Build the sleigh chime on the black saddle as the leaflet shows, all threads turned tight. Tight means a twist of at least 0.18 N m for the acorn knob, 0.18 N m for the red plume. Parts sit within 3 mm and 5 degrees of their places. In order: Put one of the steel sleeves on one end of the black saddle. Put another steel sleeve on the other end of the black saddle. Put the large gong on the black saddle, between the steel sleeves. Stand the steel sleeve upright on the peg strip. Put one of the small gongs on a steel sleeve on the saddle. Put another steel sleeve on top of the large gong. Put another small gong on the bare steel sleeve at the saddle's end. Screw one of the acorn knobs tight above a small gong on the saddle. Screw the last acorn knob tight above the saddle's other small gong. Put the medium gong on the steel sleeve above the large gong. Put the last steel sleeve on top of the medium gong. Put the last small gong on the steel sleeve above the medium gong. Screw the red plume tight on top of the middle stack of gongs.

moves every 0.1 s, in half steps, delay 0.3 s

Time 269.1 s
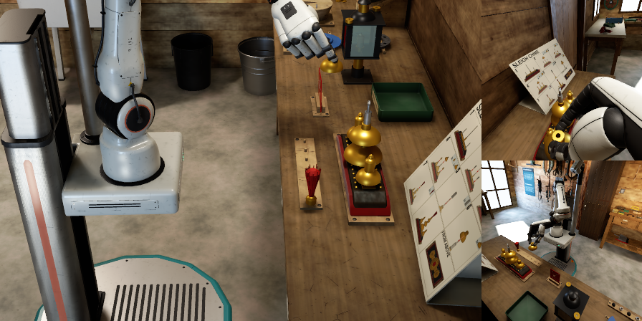C535 R555695646560580504506501400007t521546676i522584678m509564589r486560579l469559572e430625614

R525498409497516500500
R522502433
R517504460
R508502479499504499500
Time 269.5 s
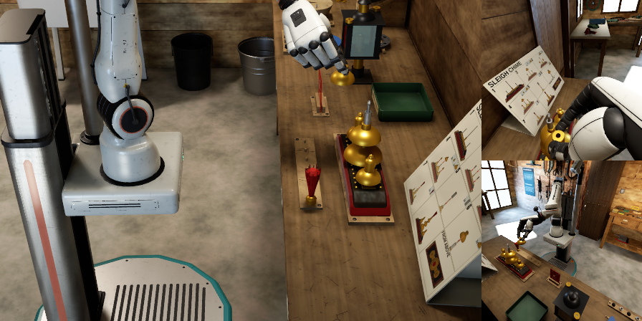C535 R559693623560580497494501400007t521546676i522584678m509564589r486560579l469559572e428624611

R503500492
hold
hold
hold
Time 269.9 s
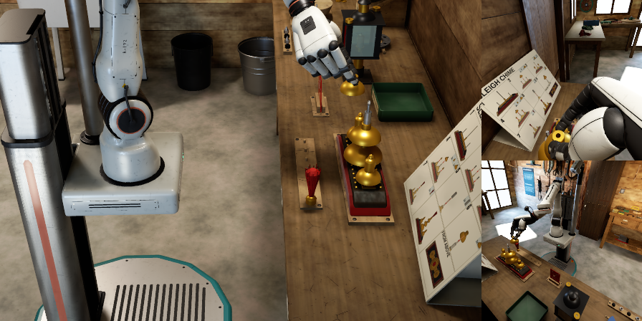C535 R563693613560580494489500401007t521546676i522584678m509564589r486560579l469559572e430624612

hold
R521502481
R538506465
R540512463
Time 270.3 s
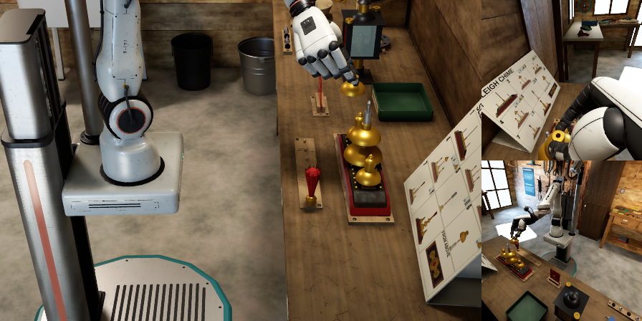C535 R563693612560580493488500401007t521546676i522584678m509564589r486560579l469559572e431624612

R528514471
R518514481500500500500
R508516488
R503514494
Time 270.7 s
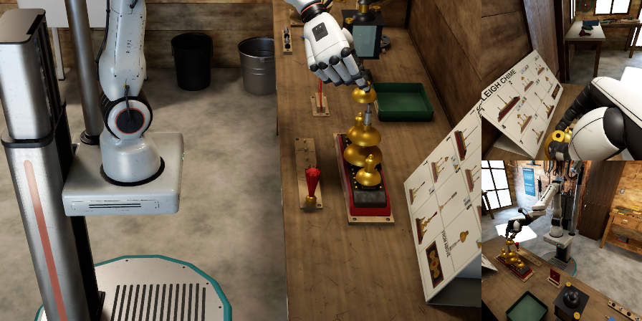C535 R570696607560580493489500401007t521546676i522584678m509564589r486560579l469559572e435625613

R500512497
R499510499
R499506499
R499506499
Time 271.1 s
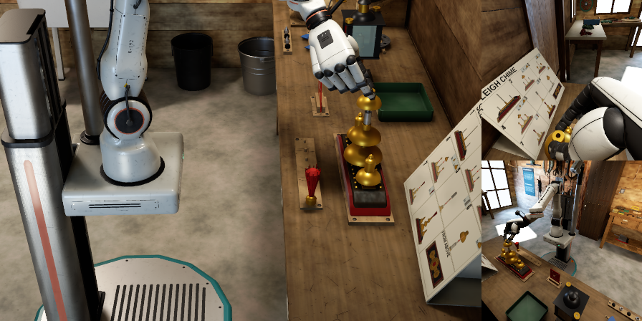C535 R572699605559580493489500401007t521546676i522584678m509564589r486560579l469559572e438626613

R499506499
R497508500
R496508498
hold
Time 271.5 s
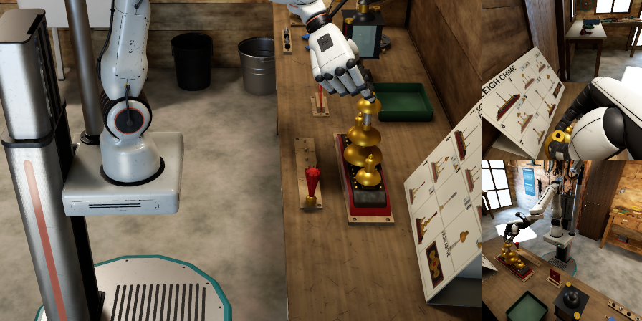C535 R573701605559580493489500401007t521546676i522584678m509564589r486560579l469559572e439626613

hold
hold
hold
hold
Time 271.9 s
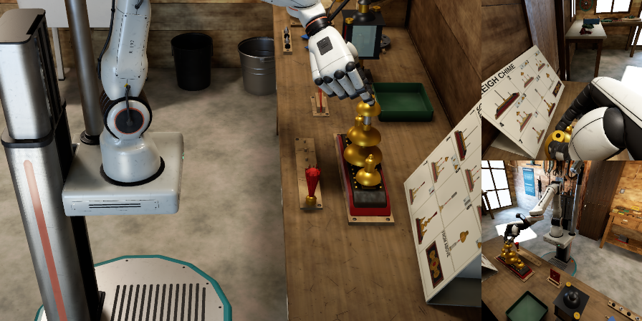C535 R572703604559580493488500401007t521546676i522584678m509564589r486560579l469559572e439626613

R497498500
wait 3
R499514499
R499528499
R499532499
R497520500
R497510500
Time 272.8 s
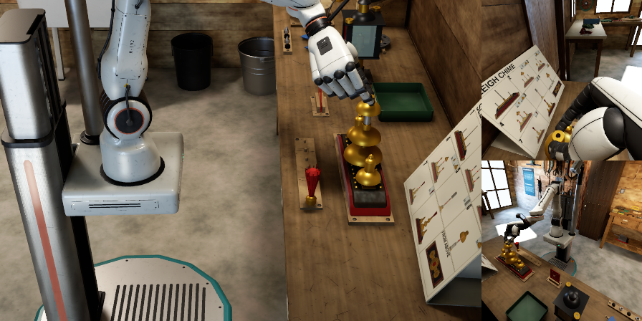C535 R572704605559580493489500401007t522546676i522584678m509564589r486560579l469559572e439626613

R497502500
hold
hold
Rt501511497i502490497
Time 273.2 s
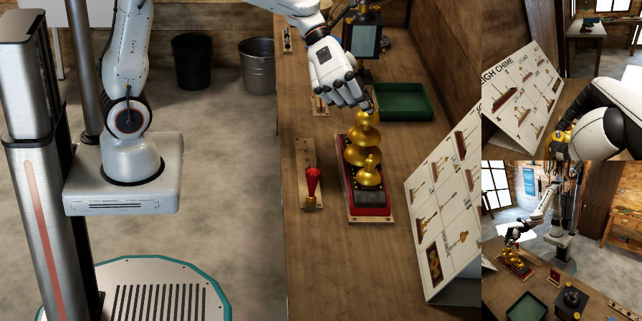C535 R572709605560580493489500401007t522546676i522584678m509564589r486560579l469559572e441626614

Rt500504499i500497499
R496496498t500499500i500501500
R496494498i500501500
R492488500t500498500i500501500
R484480501t500498500i499502500
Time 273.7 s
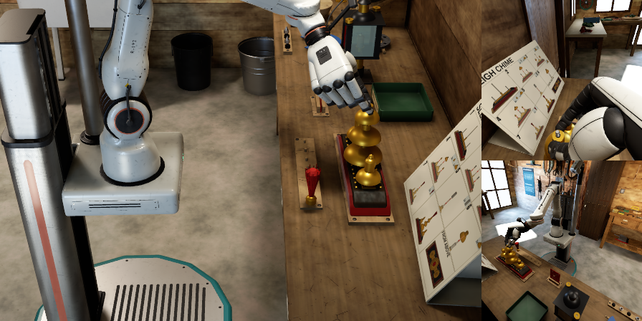C535 R572709605559580493489500401008t522546676i522586678m509564589r486560579l469559572e441626614

R479474501t500494500i499506500m500499502r500499502l500499502
R479474498i499508500m500500503r500496504l500499504
R480482494500500497500t500496500i500506500m500498510r500498508l500498504
R482490492499500496500m500499506r500499506l501498508
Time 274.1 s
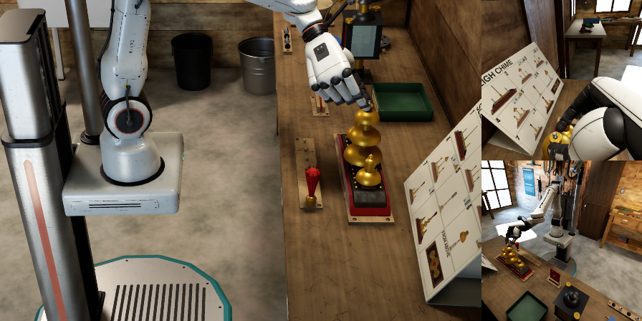C535 R570706605560580493489500401012t521543676i522588678m509564589r486560580l469559572e439626613

R488496492m499499509r500500504l501498506
Rm499500507r500500503l500501504
R499500499m500500507r500500503l500500502
Rr500500503l501500502
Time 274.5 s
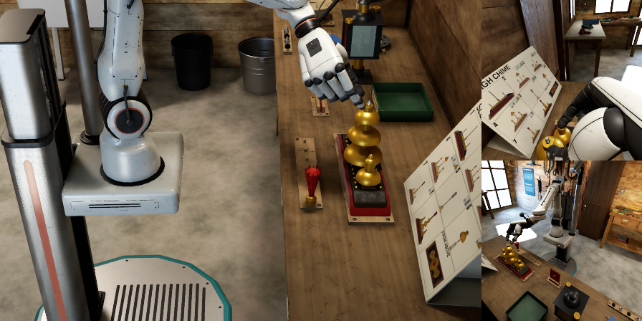C535 R566703604561579493489500401019t521538676i522596678m509562597r486558588l469556580e433625612

hold
Rt500494502i500507502m499500507
Rt500478503i500525503m498505529r500500501
Rt500463502i507538502m497535559
Rt501460498i507534498m498568561r500500502l500499501
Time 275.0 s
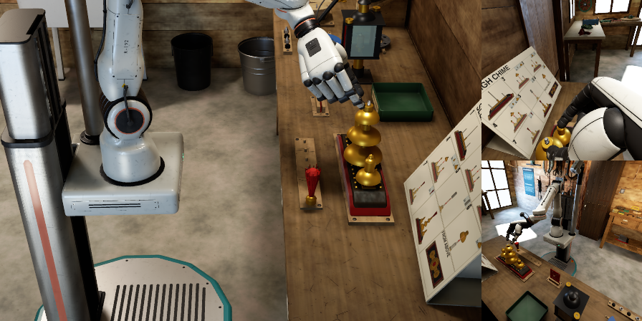C535 R566703604561579493489500401019t521538676i522596678m509561605r486557591l470556584e433625612

Rt500471496i509525495m501577536
Rt500483496i506514496m503543511
Rm502522500
Rm501509499
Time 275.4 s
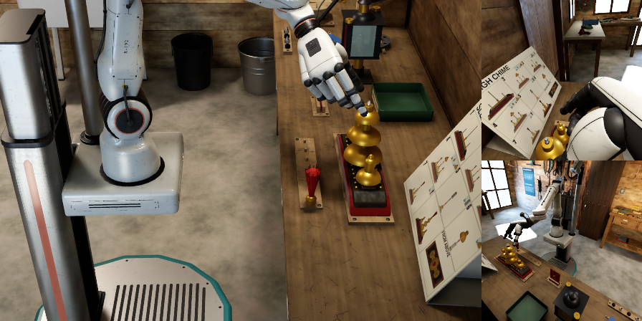C535 R566703604561579493489500401094t521501679i527635681m506597668r486557593l470556584e433625612

hold
hold
hold
hold
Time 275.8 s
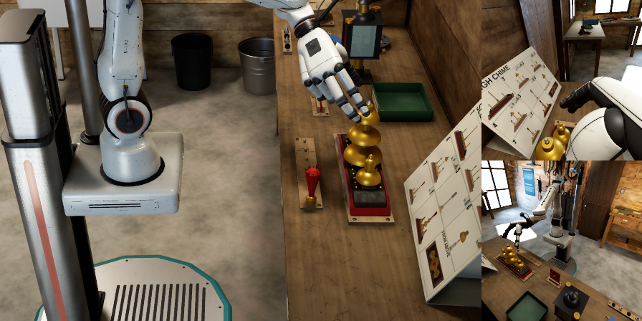C535 R566703604561579493489500401136t521484675i533643679m509647678r486557594l470555585e433625612

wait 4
R486510488498496504500t500507501i501502499m500498500
R474524475495492510500t500512501i501497499m500493500
R462534462491486517500t500516501i501493499m500488500
R455538457488480522500t500513500i500493499m500488500
R449544451486478526500t500513500i500491499m500488500
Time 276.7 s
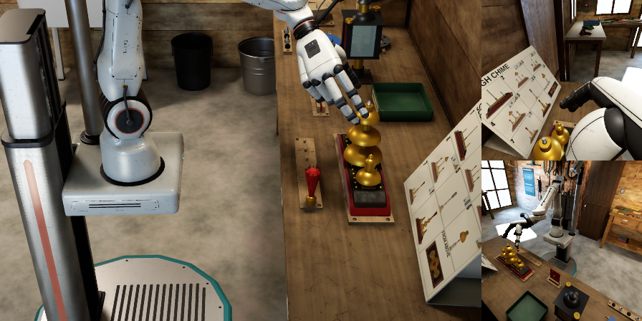C535 R564705602559580493491498400135t522489676i533641679m509648678r486557594l470555585e432625611

R447550448488476528500t500514500i500489500m500488500
R445556447489476526500t500515500i500489500m500488500
R441560445491476525500t500512500i500488500m500488500
R440568444492476527500t500510500i500489500m500488500
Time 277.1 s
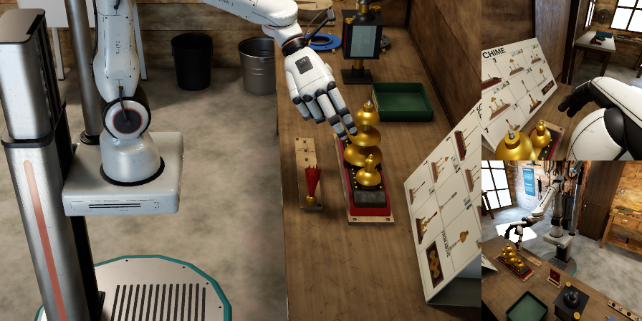C535 R554715593546589494507489401102t522507676i534630678m509632678r486557594l470555585e426624609

R443570444495476527500t500509500i500488500m500488500
R444572446495474527500t500508500i500488500m500488500
R448570450496474525500t500508500i500488500m500488500
R458566457498474524500t500498500i500499500m500499500
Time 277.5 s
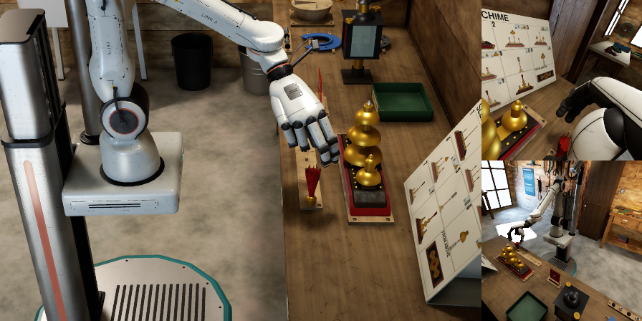C535 R541729581528596496528487405071t522523677i534615678m509615678r486557594l470555585e418624608

R466562463501476524500t500504499i500497499m500498499r500500498l501500498
R480550475501478521500t500502500i500496500m500495500r499500500l501500500
R492540486501482516500m500496500
R497520494500490508500t500498500i500501500m500501500r500500501l500500501
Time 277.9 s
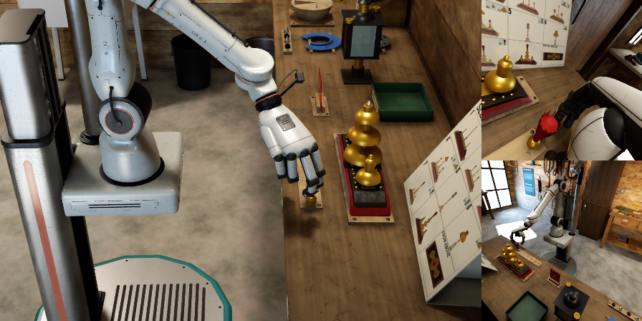C535 R530745571510599498549494413056t522529677i534605678m509606678r486557594l470555585e418624609

R499504499t500506499i500498499m500498499r500500499l500500499
Rt500501500i500499500m500498500r500500501l500500499
R500498500t500502500m500499500r500501500
Rt500506499i499496499m500497499r500501497l500501498
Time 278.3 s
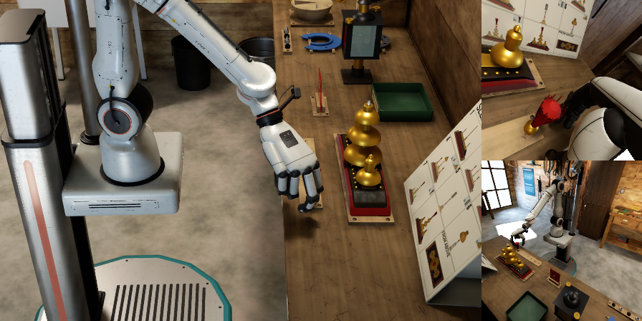C535 R527752569500600500559500419050t522531676i534601678m509603678r486557594l470555585e424624608

Rt500501500i500499500m500499500r500499500l500500501
R500500500t500505500i500498500m500498500r500500499l501500499
Rt500496501i501502501m500501501r500500502l501500502
R500500500
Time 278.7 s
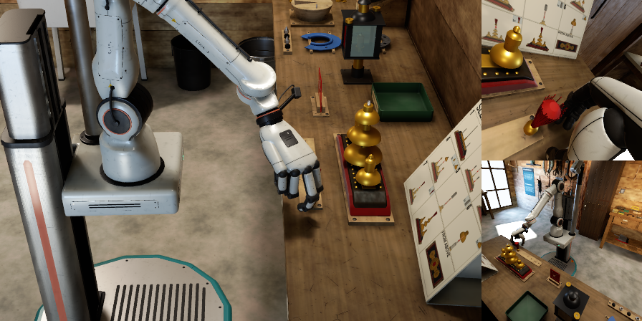C535 R528752569500600500559500419040t522537676i533598677m509599677r486558592l469556583e424624608

Ri500502500l500500501
hold
hold
R518510513t500505500i500495500m500496500
R536520527i500496500
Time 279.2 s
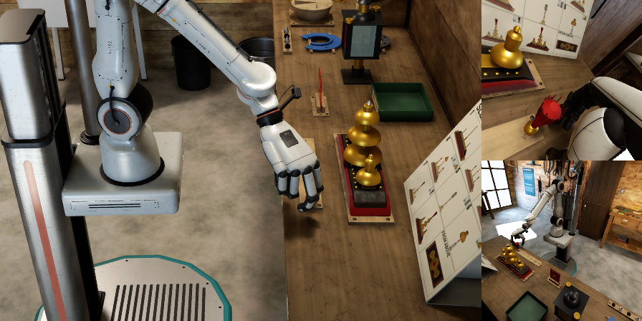C535 R528752569500600500559500419045t522534676i534600678m509599678r486557594l470556585e424624608

R543524531t500505500i500495500m500495500
R536520527t500504500i500495500m500495500
R522512518m500495500
R512506510t499504500i500495500m500495500
R506500503501500499500t500504500i500495500m500495500
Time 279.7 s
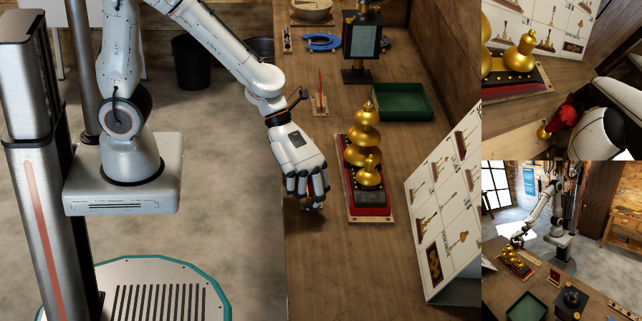C535 R534756573500600499559500419035t522539676i534595678m509595678r486557594l470556585e432625607

Rt500504500i500495500m500495500
Rt500504500i500495500m500495500
Rt500501500i500495500m500495500
Ri500499500m500499500
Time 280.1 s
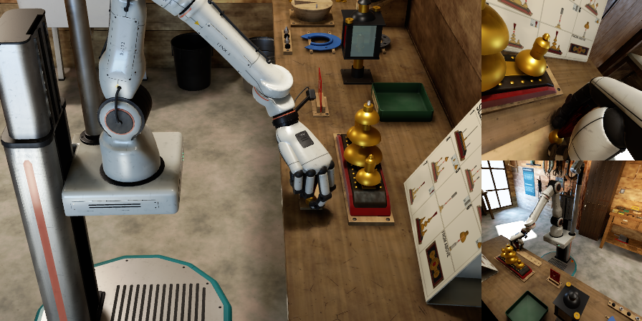C535 R537757576500600500559500419025t521543677i534589678m509588678r486557594l470556585e436625607

Rt501509498i499498499m500497498r500500498l500500499
Rt502516496i499495498m500495497r500500496l501500496
Rt502520494i498492497m500492496r500500496
Rr500500496l501501496
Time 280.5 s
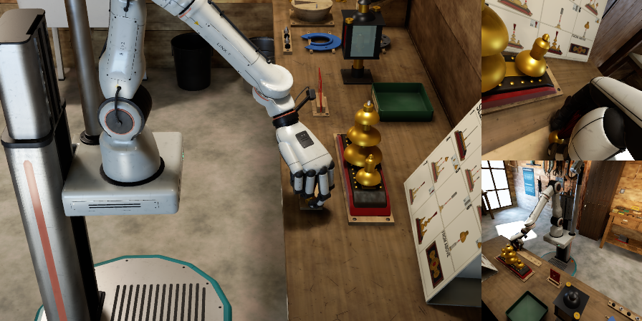C535 R538757576500600500559500419020t521543677i534585678m509585678r486557594l470556585e436625607

Rt501519494i498491497m499491496r500500496l501501496
R500498500t501518495r500501496
R500482500500498500500i499490497r500501496l500501497
R500460500500494500500r500501496l500501497
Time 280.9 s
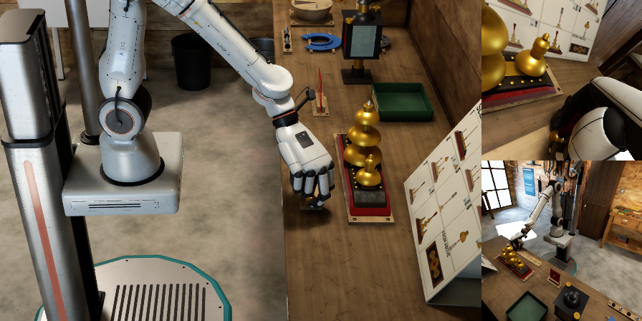C535 R537757576500600500559500419018t522546676i533585678m509585678r486557589l470556580e436625607

R506442503500478500500
R512434508500460500500i498491497r499501496l500501497
R517438506500456500500
R518448508500460500500
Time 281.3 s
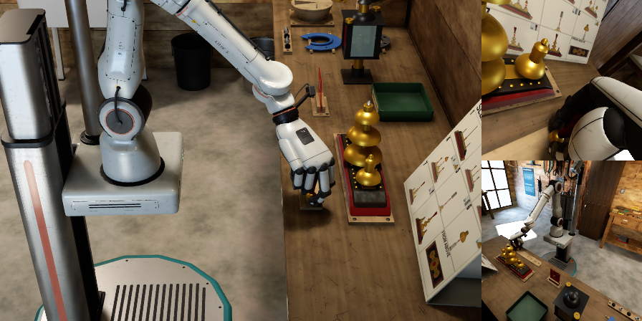C535 R538754576500600500560500420017t521546676i534584678m508585677r486558584l470558576e433625607

R519454509501462499500r500502499l500501499
R518456508501464499500
R518458508500466500500
R519462509500466500500
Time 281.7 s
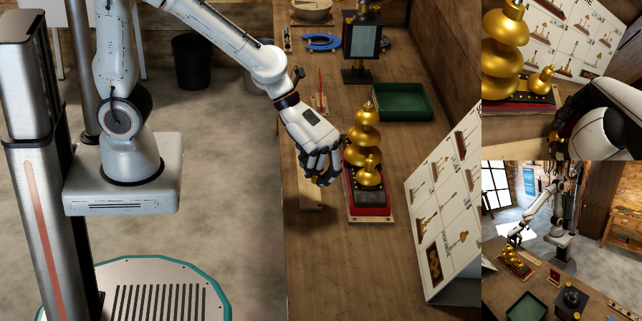C535 R541741578499600500581500441017t521546676i534584678m508585677r486559580l469559573e424624608

R519460509501466499500
R519460509503464500500
R525458512501460501500
R528456515500460500500
